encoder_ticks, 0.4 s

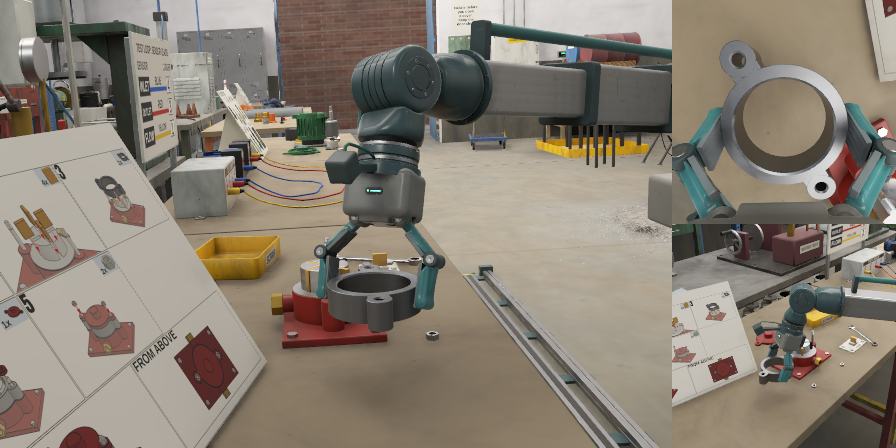R joints -35 95 179 179 8 -77 156, 756 537 75, 18 29 -94, 86 -52 0, 94. Torso joints 522. Base. Camera 829 1253 302, -5 -98 -20, -100 7 -5
1647,3134,179,179,2139,1173,3820,94,522,0,0,2048

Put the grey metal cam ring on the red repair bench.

1635,3097,180,180,2138,1213,3826,80,523,0,0,2048
